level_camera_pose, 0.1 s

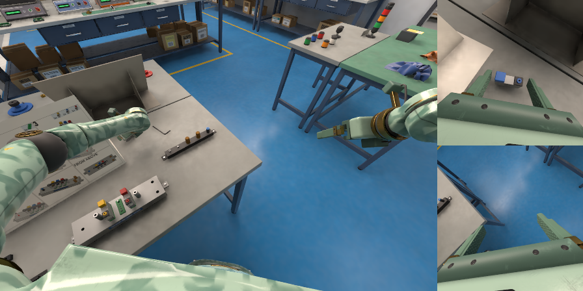R 360 359 325, -4 83 55, 100 1 6, 110. L -424 562 522, -61 71 36, 51 0 86, 76. Base. Camera 600, 0 78 62, 100 0 0
R590590331496583555600501506110 L394641381439571536551500586076 B500500500

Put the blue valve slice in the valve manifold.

L394641380439571536551500586046
